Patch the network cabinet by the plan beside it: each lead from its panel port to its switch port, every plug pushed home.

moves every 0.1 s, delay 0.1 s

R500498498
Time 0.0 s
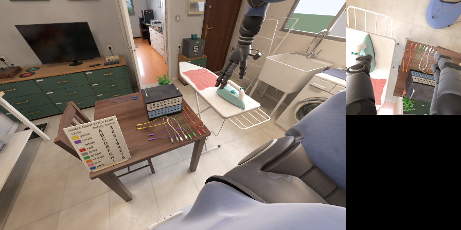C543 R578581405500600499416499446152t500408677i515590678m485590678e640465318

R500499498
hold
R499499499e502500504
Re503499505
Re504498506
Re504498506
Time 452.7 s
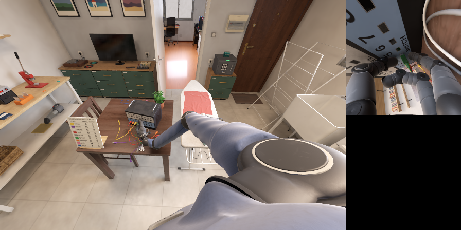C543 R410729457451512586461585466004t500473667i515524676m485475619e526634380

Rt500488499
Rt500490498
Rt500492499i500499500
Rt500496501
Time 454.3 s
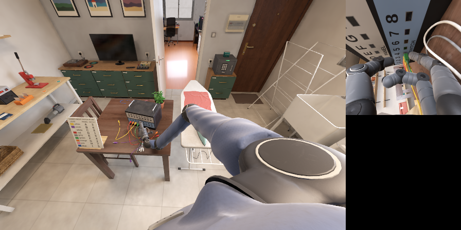C543 R417726448454518587509598485011t500465669i515523678m485475619e523618389

R494489479516493452500
R494490479516492452500
R492491479515490452500
R490497482514489452500
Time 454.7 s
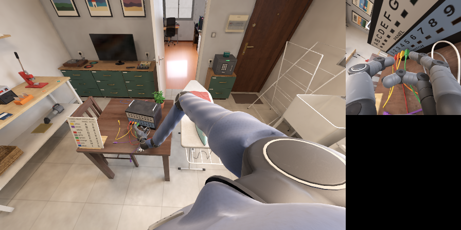C543 R416723439458526587569571512009t500467669i515523678m485475619e513601394

R487504489514489452500
R486511495513488453500
R487513502512487453500
R489514505511486453500e488504495
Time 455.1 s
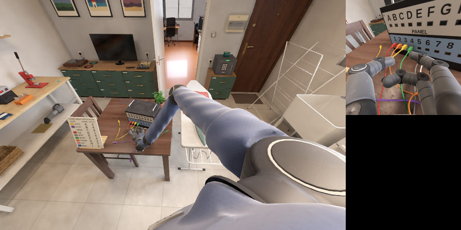C543 R411727437463533587593507536009t500467670i515523678m485475619e505596393

R490513506510486455500
R493510503506490468500
R495502500502496485500
hold
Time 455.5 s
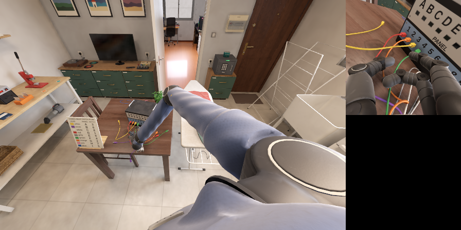C543 R408733439468540586575455549009t500467670i515523678m485475619e500597391

hold
hold
hold
Rt500504500i500512500m500503510
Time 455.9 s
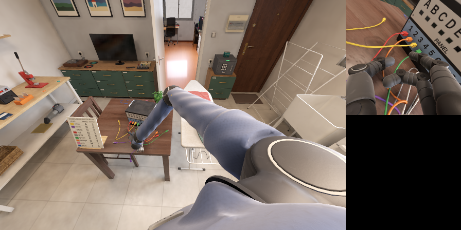C543 R407732439469541586574454549009t500467670i515523678m485475619e500597391

Rm500507513
Ri500513500m500507513
Rt500501500i500514500m500508513
Ri500513500m500509512
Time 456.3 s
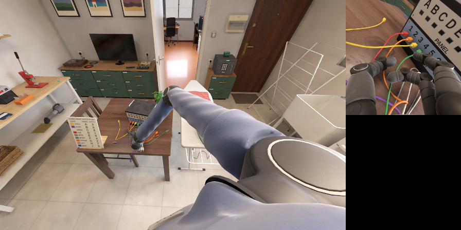C543 R407732439469541586574454549016t500471669i515537678m485482634e500597391

Rm500510512
Rm500511512
Rm500512511
Rt500500499m500512510
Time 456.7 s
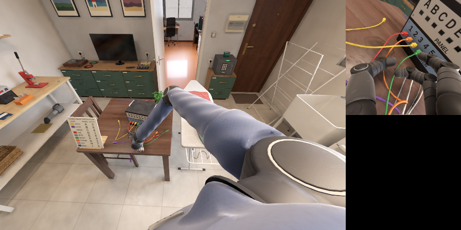C543 R407732439469541586574454549027t500471669i515546678m485494649e500597391

Rt500501499m500513510
Rt500501499m500514509
Rt500501499m500515509
Rt500490500m500493501
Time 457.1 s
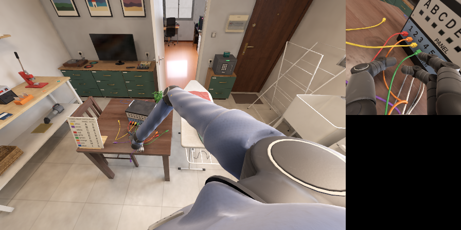C543 R407732439469541586574454549034t500472668i515546678m485510660e500597391

Rt500501499m500508506
Rm500516507
Rt500502502m500516507
Rt500492508m500517506
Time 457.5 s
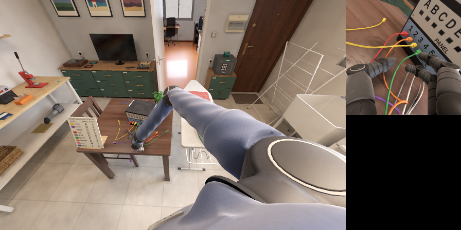C543 R407732439469541586574454549041t500471669i515546678m485522668e500597391

Rt500492507m500514505
Rt500492505m500513504
Rm500510504
Rm500508503
